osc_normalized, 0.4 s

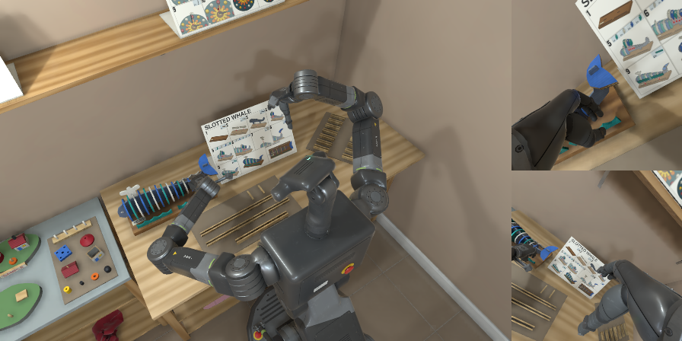R 408 -158 517, 0 0 -100, 100 0 0, 96, tips 15 -12 123, 21 106 124, 4 106 125, -13 107 122, -28 104 102. L 576 128 93, 12 0 -99, -99 -1 -12, 19, tips 15 -30 125, 24 -64 126, 6 -64 125, -10 -41 61, -22 -40 55. Base. Camera -329 355 1360, 54 -30 -79, -53 -85 -4

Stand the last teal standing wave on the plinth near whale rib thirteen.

[0.002, -0.001, -0.001, 0.000, 0.000, 0.000, -1.00, 0.000, 0.000, 0.000, 0.000, 0.000, 0.000, 0.000, 0.000, 0.000, 0.000, 0.000, 0.000, 0.000, 0.000, 0.000, -0.318, 0.007, 0.362, 0.000, 0.000, 0.000, 0.60, 0.000, 0.000, 0.000, 0.000, 0.000, 0.000, 0.000, 0.000, 0.000, 0.000, 0.001, 0.007, -0.003, 0.000, 0.009, 0.000, 0.000, 0.000]
